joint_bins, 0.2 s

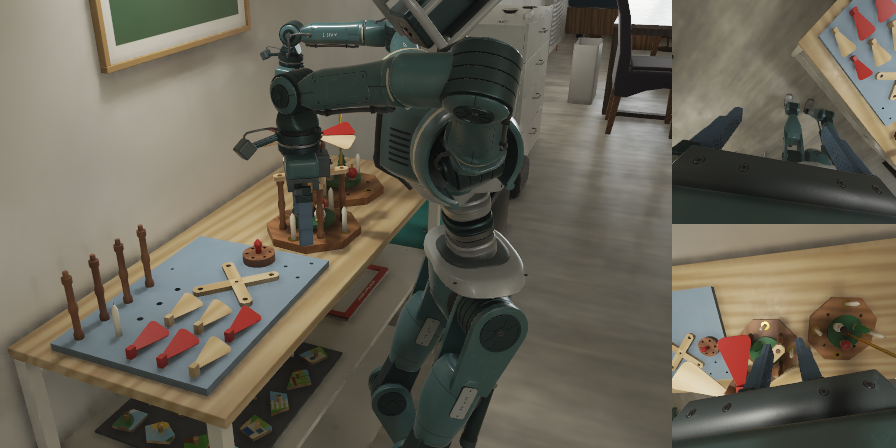R joints 48 108 -52 84 -79 81 5, 298 -665 1094, 12 -7 -99, -43 -90 1, 31. L joints -17 127 33 127 -55 78 -131, 329 256 1158, 0 0 -100, 0 -100 0, 110. Torso joints 462. Base. Camera 391 1240 1613, -11 -90 -42, -99 13 -3

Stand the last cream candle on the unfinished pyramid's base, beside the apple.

137 129 136 156 122 139 162 72 128 128 128 128 128 127 128 255 129 128 128 128
